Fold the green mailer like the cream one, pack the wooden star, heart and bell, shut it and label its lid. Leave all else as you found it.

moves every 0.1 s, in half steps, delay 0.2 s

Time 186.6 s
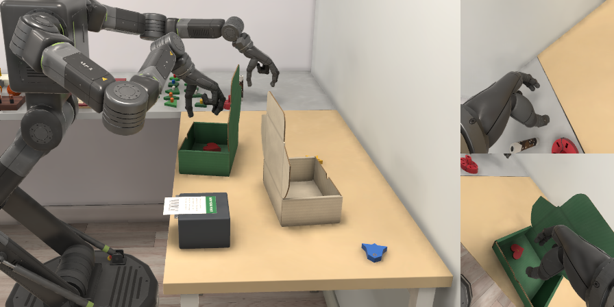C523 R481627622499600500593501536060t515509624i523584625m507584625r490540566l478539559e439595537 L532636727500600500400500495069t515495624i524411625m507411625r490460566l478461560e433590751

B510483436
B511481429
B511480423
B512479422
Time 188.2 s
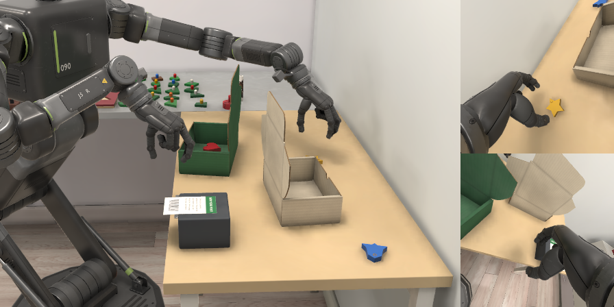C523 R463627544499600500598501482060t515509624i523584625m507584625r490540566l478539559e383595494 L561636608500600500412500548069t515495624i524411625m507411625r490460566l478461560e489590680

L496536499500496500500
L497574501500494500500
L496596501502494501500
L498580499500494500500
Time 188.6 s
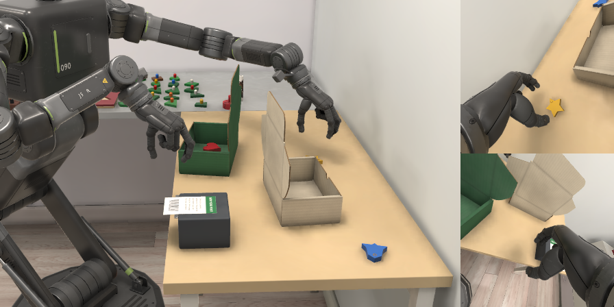C523 R463627544499600500598501482060t515509624i523584625m507584625r490540566l478539559e383595495 L561637607500600500412501548069t515495624i524411625m507411625r490460566l478461560e489590680

L496562499
L496544501
L497524501
hold
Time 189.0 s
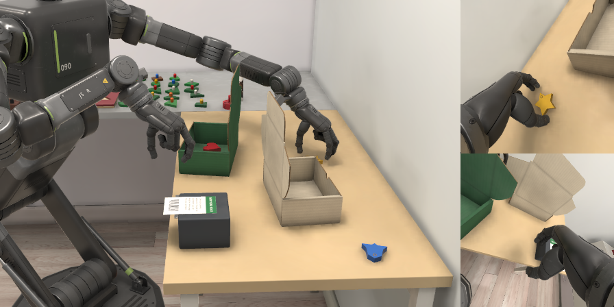C523 R463627544499600500598501482060t515509624i523584625m507584625r490540566l478539559e383595494 L561655607499600500410499544069t515495624i524411625m507411625r490460566l478461560e487598677

hold
Lt500496500i500503500m500503500
Lt500491500i500508500m500509500
Lt500487500i500512500m500512500
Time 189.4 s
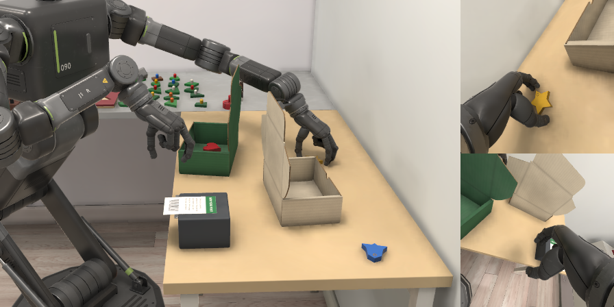C523 R463627544499600500598501482060t515509624i523584625m507584625r490540566l478539559e383595494 L561658608500600500410500544069t515495624i524411625m507411625r490460566l478461560e487599677

Lt500488500i500512500m500512500
Lt500490500i500511500m500510500
Lt500496500i499501500m499500500
Lt501488498i499502499m500501499r500500498l501500497
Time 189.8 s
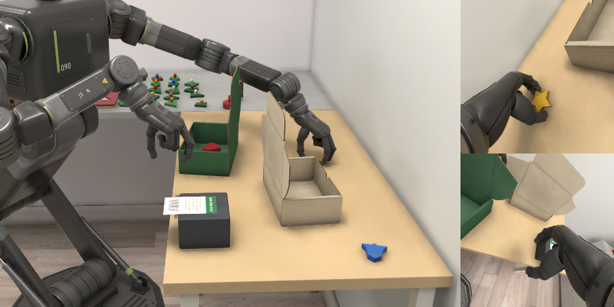C523 R463627544499600500598501482060t515509624i523584625m507584625r490540566l478539559e383595494 L561657608500600500410500544047t515485625i524423626m507424625r490460566l478461560e487599677

Lt502482497i499505499m500503498r500500497
Lt501485497m500506498
Lt501484497i499512498m500510498r500500497l501500497
Lr500500497
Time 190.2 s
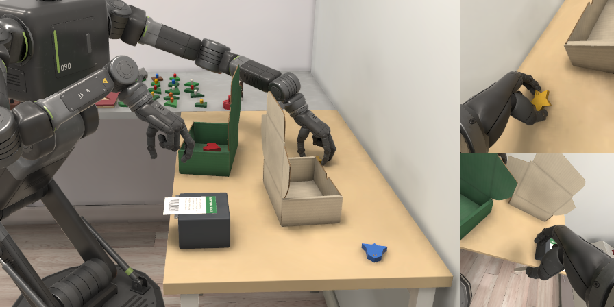C523 R463627544499600500598501482060t515509624i523584625m507584625r490540566l478539559e383595494 L561657608500600500410500544046t515482624i524421626m506422625r491460563l479461557e487599677

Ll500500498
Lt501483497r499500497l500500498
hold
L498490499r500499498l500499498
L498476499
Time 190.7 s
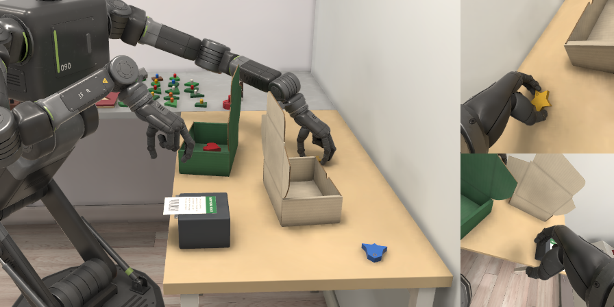C523 R463627544499600500598501482060t515509624i523584625m507584625r490540566l478539559e383595494 L561658608500600500410500544046t515483624i524422625m506423625r490461559l479461553e487599677

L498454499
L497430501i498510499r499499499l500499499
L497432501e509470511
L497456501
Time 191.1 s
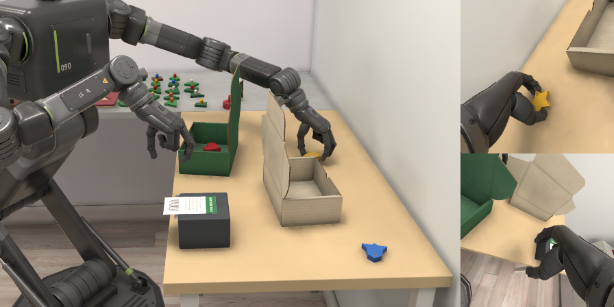C523 R463627544499600500598501482060t515509624i523584625m507584625r490540566l478539559e383595494 L561651607500600500410500544045t515483624i525422625m506423625r490459558l479460552e488596678

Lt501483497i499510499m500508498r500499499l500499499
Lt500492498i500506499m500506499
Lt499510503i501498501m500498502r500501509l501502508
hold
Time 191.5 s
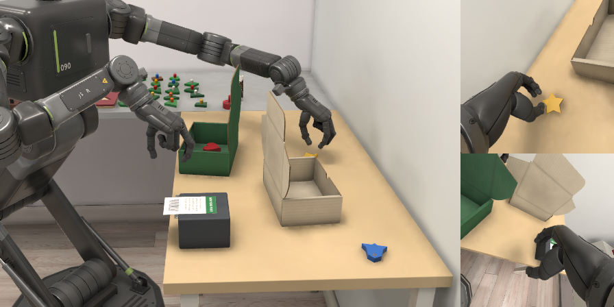C523 R463627544499600500598501482060t515509624i523584625m507584625r490540566l478539559e383595494 L561645608500600500410500544017t516465621i523434624m506433623r490458556l478458551e488594679

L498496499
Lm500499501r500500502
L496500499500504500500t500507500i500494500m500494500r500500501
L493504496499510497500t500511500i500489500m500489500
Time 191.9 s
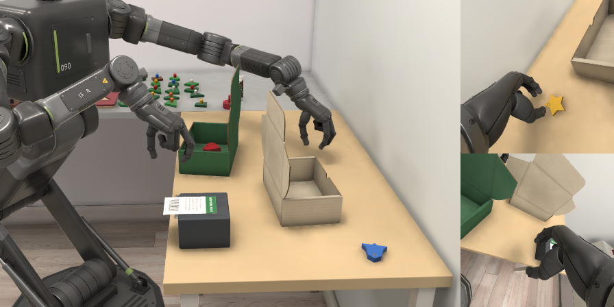C523 R463627544499600500598501482060t515509624i523584625m507584625r490540566l478539559e383595494 L561645608500600500410500544031t515476624i524430625m506430625r490460566l479461559e488594679

L489506494499516497500t500516500i500485500m500485500
L490506493499520497500t500513500i500487500m500488500
L490506493499520497500
L490508493499520497500i500497500
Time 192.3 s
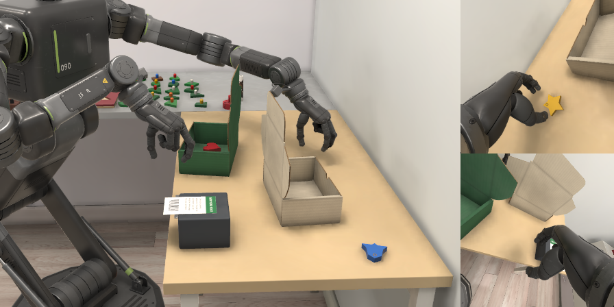C523 R463627544499600500598501482060t515509624i523584625m507584625r490540566l478539559e383595494 L560647607501600499415501552062t515492624i524415625m506415625r490460566l479461559e488594680

L488508492499518497500
L488508492497518497500
L491504495499514497500
L494502498
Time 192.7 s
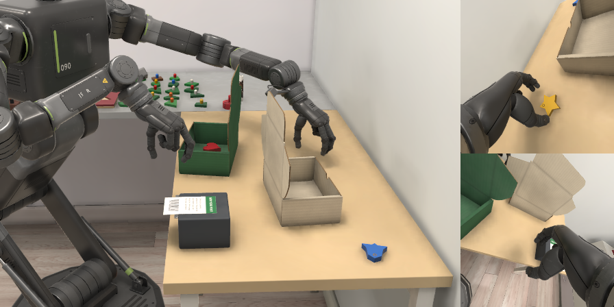C523 R463627544499600500598501482060t515509624i523584625m507584625r490540566l478539559e383595494 L558649605502600498422503562068t515495624i524412625m506412625r490460566l479461559e487595681

hold
hold
hold
L496514499500486500500
L494532498498474499500
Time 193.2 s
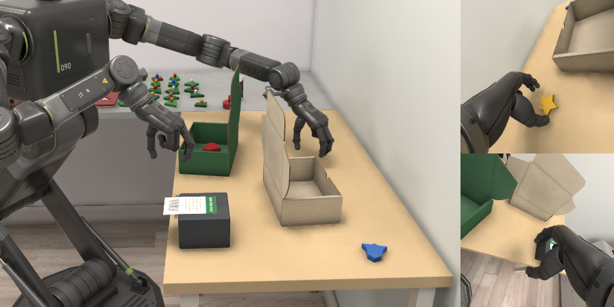C523 R463627544499600500598501482060t515509624i523584625m507584625r490540566l478539559e383595494 L558649605503600498424503565068t515495624i524412625m506412625r490460566l479461559e487596681

L495544496500472500500
L496538499500480500500
L498522499
hold
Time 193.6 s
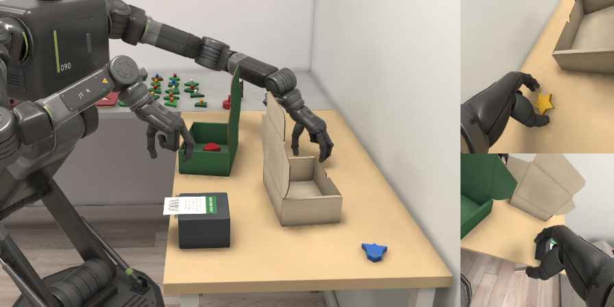C523 R463627544499600500598501482060t515509624i523584625m507584625r490540566l478539559e383595494 L557654604503600498417504555068t515495624i524412625m506412625r490460566l479461559e486598680

L498500499
Lt500496500i500503500m500503500
Lt500491500i500509500m500508500
L497500501t500487500i500512500m500512500
Lt501488500i500512500m500512500
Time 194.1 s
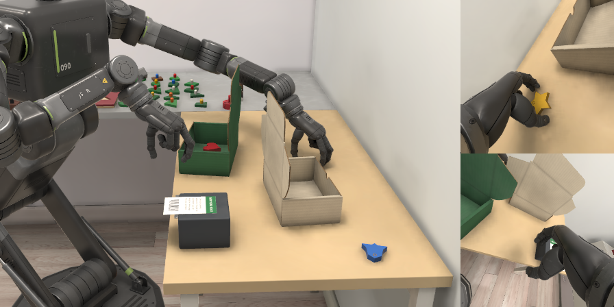C523 R463627544499600500598501482060t515509624i523584625m507584625r490540566l478539559e383595494 L557657604503600498414503551066t514495624i524414625m506414625r490460566l479461559e486600679

Lt501489500i500512500m500512500
Lt501498500i500500499m500500499
Lt501491499i499501499m500501499r500500498l500500499
Lt501483498i499504499m500504498r500500497l500500497
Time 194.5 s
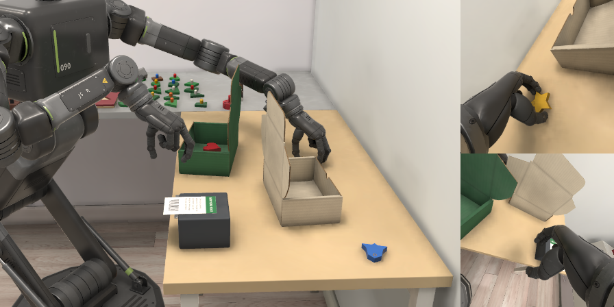C523 R463627544499600500598501482060t515509624i523584625m507584625r490540566l478539559e383595495 L557657604503600498414503551047t515487625i524426626m506425626r490460566l479461559e486600679

Lt501482497i499507499m500507498r500500497
Lt501482497i499510499m500509498r500500497l501500497
Lm500510498r500500497
Lr500500497l501499498
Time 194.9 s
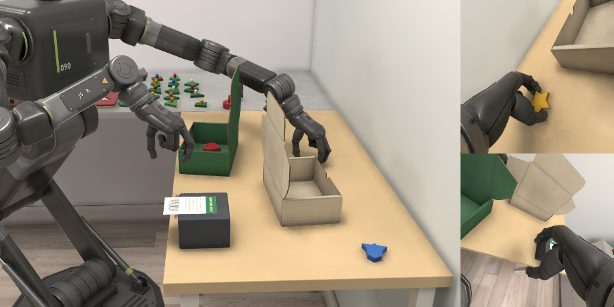C523 R463627544499600500598501482060t515509624i523584625m507584625r490540566l478539559e383595495 L557657604503600498414503551046t515485624i524424625m506424625r490460563l479461557e486600679

Lr500500497l500500498
hold
Lr500499497l500500498
L497496501
L497494501
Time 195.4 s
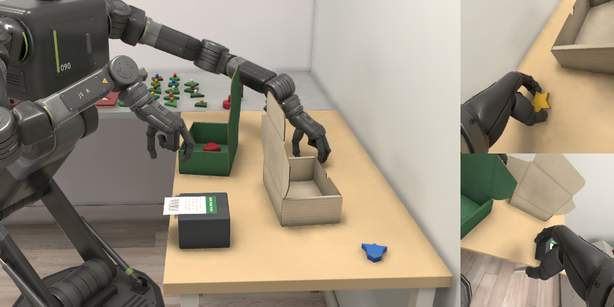C523 R463627544499600500598501482060t515509624i523584625m507584625r490540566l478539559e383595495 L557657604503600498414503551046t515485624i524425625m506425625r490460559l479460553e486600679

Lr500499499l500499499
hold
L498496499
Lr500499499l500499499
L498496499
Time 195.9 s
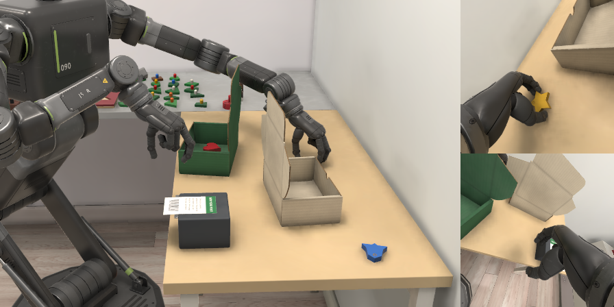C523 R463627544499600500598501482060t515509624i523584625m507584625r490540566l478539559e383595494 L557657604503600498414503551046t515485624i524425625m506425625r490458556l478459551e486600679

L497486501
L497472501
L499460504
L498454506
L499450510
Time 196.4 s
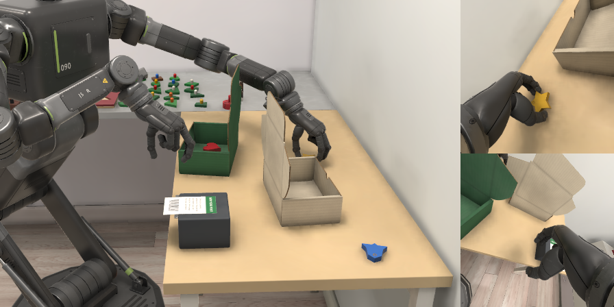C523 R463627544499600500598501482060t515509624i523584625m507584625r490540566l478539559e383595494 L557653605503600498414503551046t515485624i524425625m506425625r490458556l478458551e486598680

L499452508e506476513
L500466506
hold
L497496501
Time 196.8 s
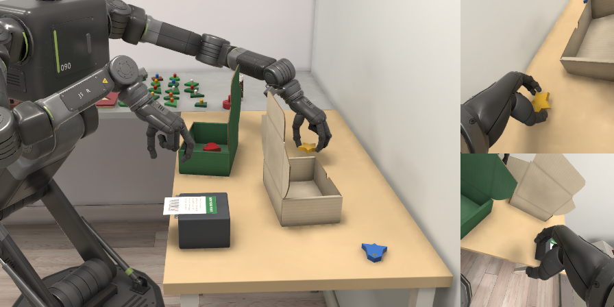C523 R463627544499600500598501482060t515509624i523584625m507584625r490540566l478539559e383595494 L557645606503600498414504551046t515485624i524425625m506425625r490458556l478458551e487594682

hold
hold
R472488468t500495500i500506500m500505500 L488492544499502504500
R449478435 L479486590496504505500
R430472410500498500500i500504500 L470482625496506507500
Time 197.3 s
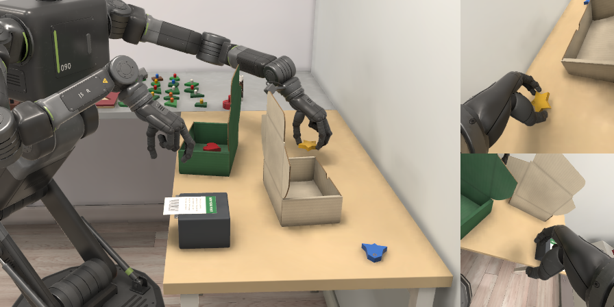C523 R463627544499600500598501482060t515509624i523584625m507585625r490540566l478539559e383595494 L557645606503600498414503551046t515485624i524425625m506425625r490458556l478458551e487594683

R428472410 L464480625495508509500
R430472410 L461484622496510511500
R435472410 L460486619496510511500t500482498r499499500
R433472409500498500500 L454486618496512511500
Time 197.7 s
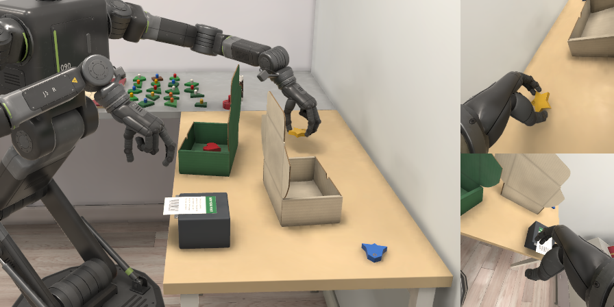C523 R451622528499600500598501483070t515505624i524590626m507589625r490540566l478539559e365590488 L551642628498600496416501555046t515485624i524425625m506425625r490458556l478458551e482591700

R433472409 L449484614496512511500
R432472411 L442484609496514511500
R432472411 L437484606496516511500
R433474409500498500500 L428486601496518511500
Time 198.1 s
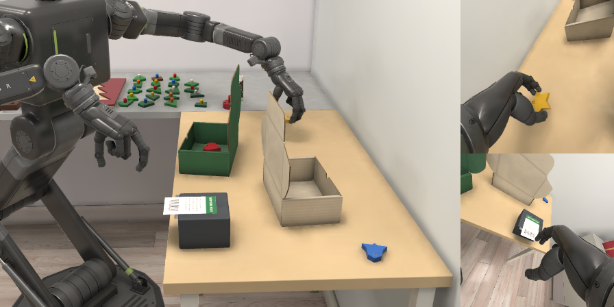C523 R437616509500600500599500484070t515505624i524590626m507589625r490540566l478539559e339579487 L541640653489599493422496562046t514485625i524425625m506425625r490457556l478458551e469580721

R433472407 L419486594498518512500
R435474410 L409488580498520512500
R435474410 L399488566498520512500
R433474409500498500500 L387490544498522512500e438426530
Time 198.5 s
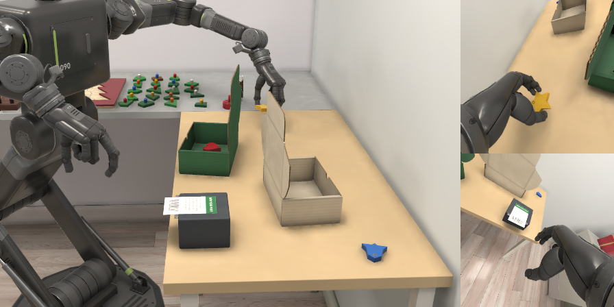C523 R426612494500600500599500485070t515505624i524590626m507589625r490540566l478539559e326571491 L528637669483598493429493570046t514485625i524425625m506425625r490457556l478458551e459570730

R438474413 L381490518499520510500e440438525
R458482440 L384490482500518506500
R483492474 L393492449502512501500
L411494419503506497500
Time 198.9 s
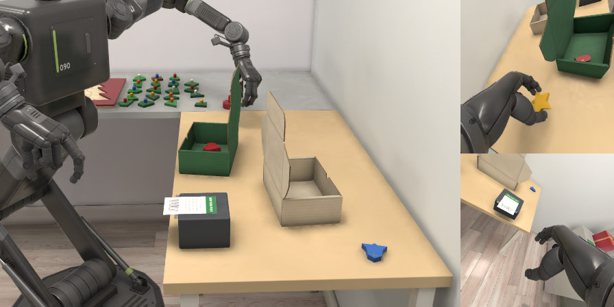C523 R414607478501600500599500485070t515505624i524590626m507589625r490540566l478539559e315563496 L506635676476597495439489579046t514485625i524425625m506425625r490457556l478458551e447556736

L427494401504500495500
L446496388502494492500
L456498381501490490500
R502500501 L469500374499488489500t502482497
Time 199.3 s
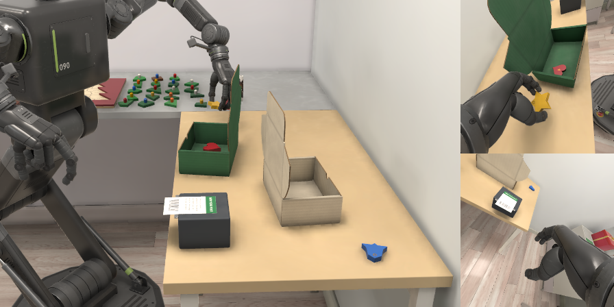C523 R412606476500600500599500485070t515505624i524590626m507589625r490540566l478539559e314562497 L489634659480598498441489580046t514485625i524425625m506425625r490457556l478458551e445551736

L478502373500486487500
L486506374500482485500
L492510374501480484500
L496514375501480484500
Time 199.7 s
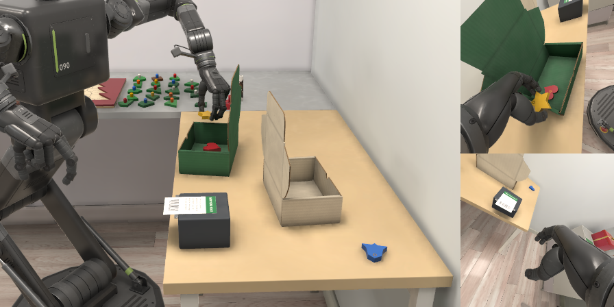C523 R412607476500600500599500485070t515505624i524590626m507589625r490540566l478539559e313562497 L483635635487599498434493575046t514485625i524425625m506425625r490457556l478458551e459571730

L496524375500482485500e573650370
L498536382500482485500
L501550393500484487500
L502560423501488490500
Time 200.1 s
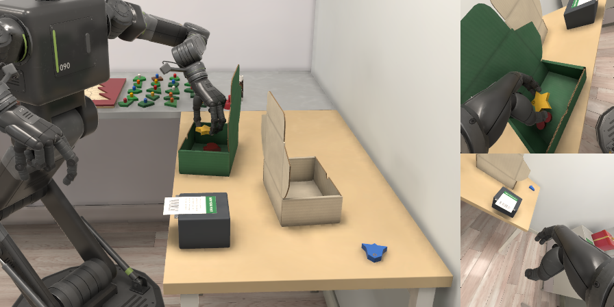C523 R413607476500600500599500485070t515505624i524590626m507589625r490540566l478539559e314563497 L483639612497600497425500566046t514485625i524425625m506425625r490457556l478458551e473599708

L501568452500492494500
L500560481
L499548496501500498500
L501532503
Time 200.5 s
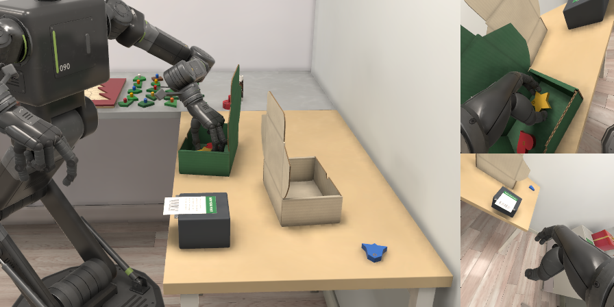C523 R413607476500600500599500485070t515505624i524590626m507589625r490540566l478539559e313562497 L484650600502600498421503561046t514485625i524425625m506425625r490457556l478458551e474610696

L501524503
hold
hold
hold
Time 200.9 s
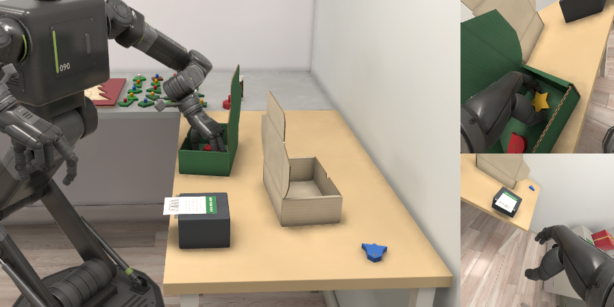C523 R413607476500600500599500485070t515505624i524590626m507589625r490540566l478539559e313562497 L484656600503600498421503561046t514485625i524425625m506425625r490457556l478458551e472614695

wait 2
R503498503 L502500501
R505498504 L504500501
hold
L503500503
hold
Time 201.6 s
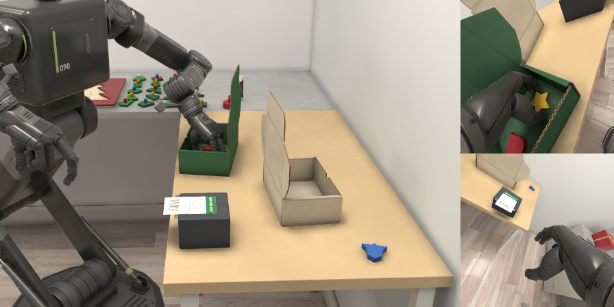C523 R413607476500600500599500486070t515505624i524590626m507589625r490540566l478539559e314563497 L484656600503600498421503561046t514485625i524425625m506425625r490457556l478458551e472614696

hold
R500518468500514500500t500502500i500499500m500498500 Lt501485498i499507499m500507499
R500538435498528499500t500503500 L502494501t500494500i499503500m500503500
R499554411498538499500t501509500i500496500m500495500r500500498l501500499 L502472501t500501500i500499500m500499500
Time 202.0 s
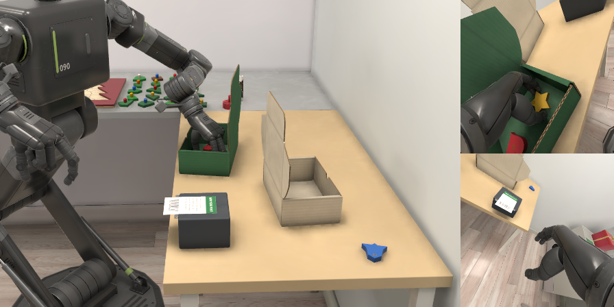C523 R413607475500600500599500483069t515505624i524590626m507589625r490540566l478539559e314563496 L484656600503600498421503561046t514485625i524425625m506424625r490457556l478458551e472614696

R498554407498540499500t500501500i500499500m500499500r500501500l501500500 L500444500t500501500i500499500
R498552409499540497500i500499500r500500501 L499414497t500501500i500498500m500498500e528470486
R498552409498540499500r500500501l500500501 L494398494t500502500i500498500m500498500
R498550409498540499500 L485400481t500505500i500494500m500494500r500500501l500500501
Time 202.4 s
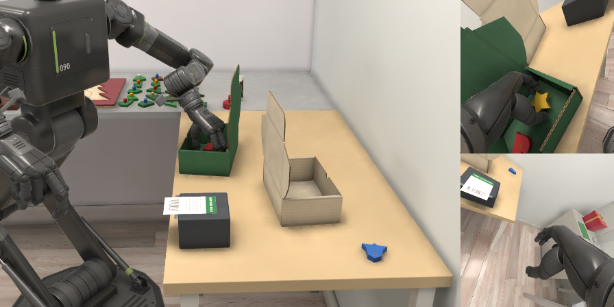C523 R413617460501600500593499462062t515509625i524587626m507586625r490540565l479539559e316565495 L484650600503600498421504561049t514487625i524423626m506423626r490457556l478458551e473612695

R497552411498538499500 L471420466i500493500m500494500r500502503l500501504
R497552411496538499500 L458434447t501502500i500495500r501503504l501503504
R498552409496540499500 L451442436r501503504l501501504
R498552409498540499500e550532482 L463462452r500501506
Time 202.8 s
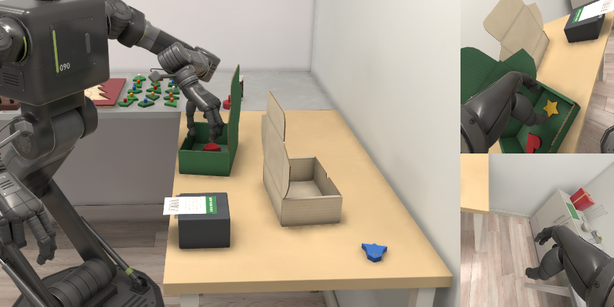C523 R412628440501600499578498438065t515507624i524587626m507587625r490540566l479539560e323571492 L479631594503600498421504561061t514492625i524416626m506417626r490459559l478460554e480609683

R498552409499540497500 Lt500499500l500500502
R499548411496538499500 Ll500500502
R499544420496536499500 Lr500500502
R498530447498524499500 Ll500500502
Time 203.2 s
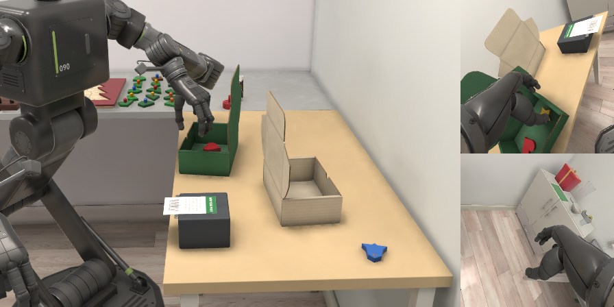C523 R412637424502600499562498422065t515507624i524587626m507587625r490540566l479539560e330576489 L474627588503600498421503561060t515491625i524416626m506416626r490460564l478460557e482610672

R500512475498512499500
L497498501
Lr500499500
Ll501501501
